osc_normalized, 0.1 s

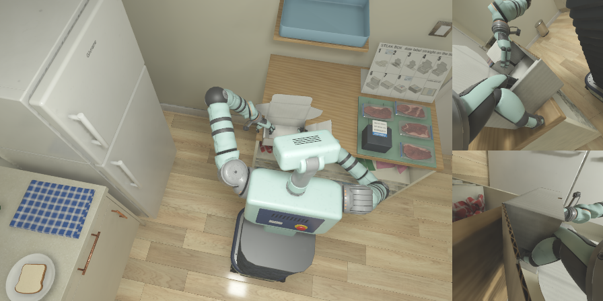R 479 -77 922, 82 6 -56, -7 100 0, 0, tips 13 34 104, 18 44 105, 4 44 105. L 444 125 902, 0 -2 -100, -7 100 -2, 51, tips 13 -8 105, 18 -71 105, 3 -71 105. Base. Camera -345 170 2250, 43 9 -90, 18 -98 -1

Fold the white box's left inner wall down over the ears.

[0.000, 0.000, 0.000, 0.000, 0.000, 0.000, 1.00, 0.000, 0.000, 0.000, 0.000, 0.000, 0.000, 0.000, 0.000, 0.000, 0.001, 0.001, 0.003, -0.023, -0.003, 0.000, -0.14, 0.000, 0.000, 0.000, 0.000, 0.000, 0.000, 0.000, 0.000, 0.000, 0.000, 0.000, 0.000]
